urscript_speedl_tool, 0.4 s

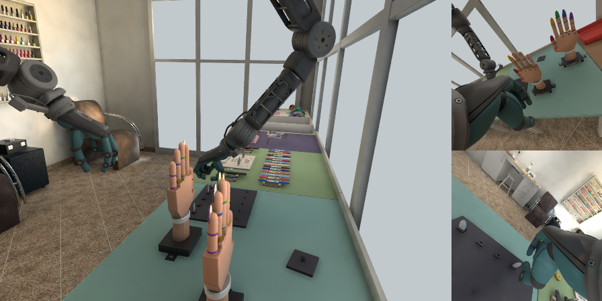R -53 368 875, -4 99 16, -96 -8 25, 6, tips 18 32 106, 18 63 108, 6 43 74, -10 40 66. L -307 221 598, 2 100 1, -98 2 -21, 24, tips 15 -27 124, 24 -67 125, 6 -67 125, -10 -40 66. Camera 425, 1 28 96, 100 -2 0

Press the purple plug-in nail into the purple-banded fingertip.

speedl(in_tool([0.007, 0.000, 0.050, 0.03, -0.03, -0.08]), a=5) # right
rq_move(238) # right
set_thumb([0.000, 0.000, 0.000]) # right
set_index([0.000, 0.000, 0.000]) # right
set_middle([0.000, 0.000, 0.000]) # right
set_ring([0.000, 0.000, 0.000]) # right
speedl(in_tool([0.000, 0.000, 0.000, 0.00, 0.00, 0.00]), a=5) # left
rq_move(190) # left
set_thumb([0.000, 0.000, 0.000]) # left
set_index([0.000, 0.000, 0.000]) # left
set_middle([0.000, 0.000, 0.000]) # left
set_ring([0.000, 0.000, 0.000]) # left
